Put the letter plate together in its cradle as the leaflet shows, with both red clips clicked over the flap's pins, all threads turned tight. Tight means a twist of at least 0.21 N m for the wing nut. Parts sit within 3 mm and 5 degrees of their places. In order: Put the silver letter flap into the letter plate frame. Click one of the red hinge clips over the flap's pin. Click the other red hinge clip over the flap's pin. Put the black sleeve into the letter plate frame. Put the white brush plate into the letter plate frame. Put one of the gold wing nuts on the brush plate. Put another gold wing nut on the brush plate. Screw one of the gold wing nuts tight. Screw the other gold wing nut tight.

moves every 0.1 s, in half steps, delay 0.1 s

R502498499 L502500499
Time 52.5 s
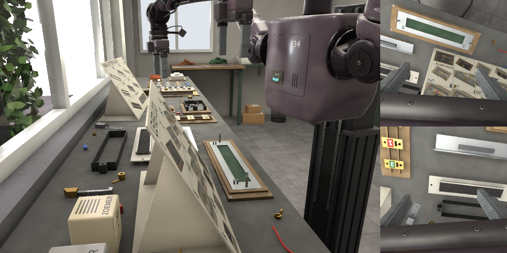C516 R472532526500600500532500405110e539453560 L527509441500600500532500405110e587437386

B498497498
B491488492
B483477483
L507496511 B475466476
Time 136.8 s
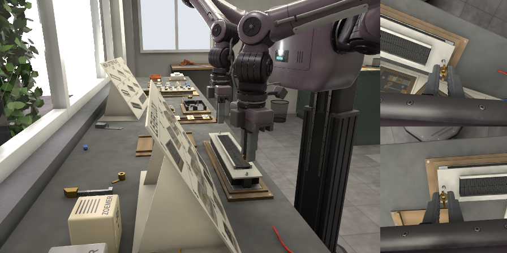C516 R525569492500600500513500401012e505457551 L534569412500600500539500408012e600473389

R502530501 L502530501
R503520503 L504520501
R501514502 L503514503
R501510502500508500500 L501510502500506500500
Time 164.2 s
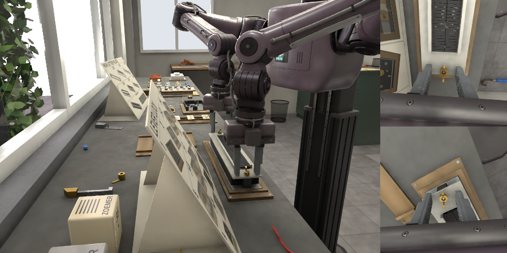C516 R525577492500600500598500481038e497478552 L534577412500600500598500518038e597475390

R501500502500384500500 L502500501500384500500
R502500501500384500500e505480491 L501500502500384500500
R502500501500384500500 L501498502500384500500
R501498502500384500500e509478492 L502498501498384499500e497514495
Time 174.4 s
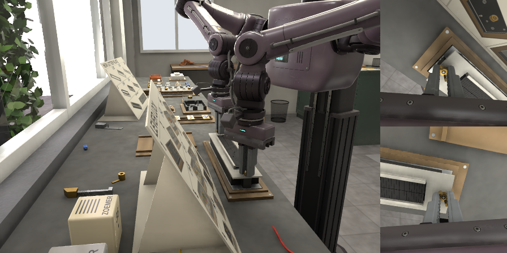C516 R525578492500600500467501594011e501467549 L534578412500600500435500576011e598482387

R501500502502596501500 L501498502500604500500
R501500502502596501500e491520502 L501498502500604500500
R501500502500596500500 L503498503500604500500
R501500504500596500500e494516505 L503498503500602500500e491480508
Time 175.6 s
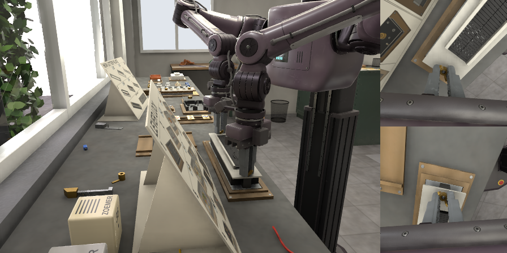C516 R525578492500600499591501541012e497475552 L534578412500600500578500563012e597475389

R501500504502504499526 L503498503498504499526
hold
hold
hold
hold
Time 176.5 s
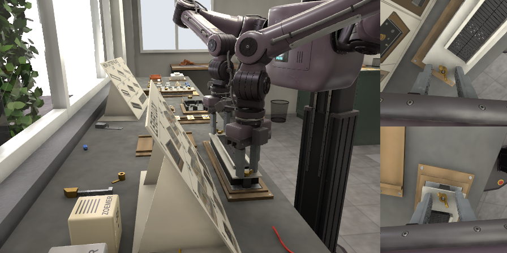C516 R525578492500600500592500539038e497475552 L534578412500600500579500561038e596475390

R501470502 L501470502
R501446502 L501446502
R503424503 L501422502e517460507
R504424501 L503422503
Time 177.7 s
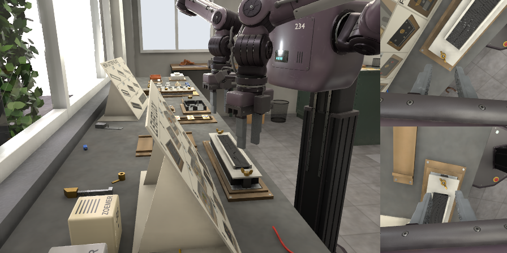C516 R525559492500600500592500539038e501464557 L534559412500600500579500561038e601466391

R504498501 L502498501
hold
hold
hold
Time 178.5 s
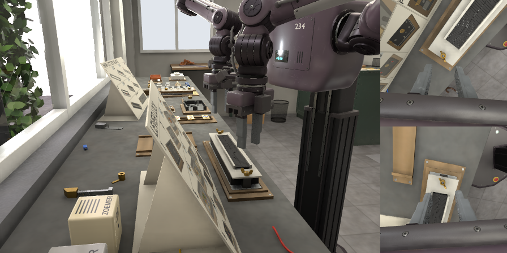C516 R526559492500600500592500539038e501464557 L534559412500600500579500561038e601466391

hold
hold
hold
hold
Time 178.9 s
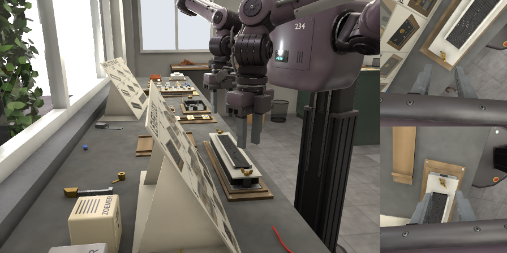C516 R526559492500600500592500539038e501464557 L534559412500600500579500561038e601466391

done
